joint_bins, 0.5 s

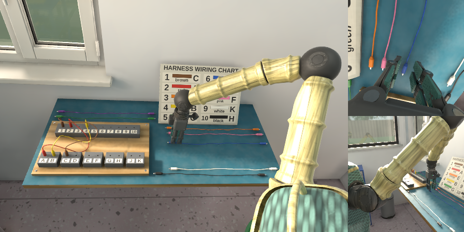R joints 166 43 -3 121 -54 -50 -16, 583 -445 47, 4 3 -100, -62 78 0, 32. Torso joints 465. Base. Camera 204 245 931, 37 -62 -69, -81 -58 10

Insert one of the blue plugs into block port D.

123 125 129 127 128 129 131 41 128 128 128 128
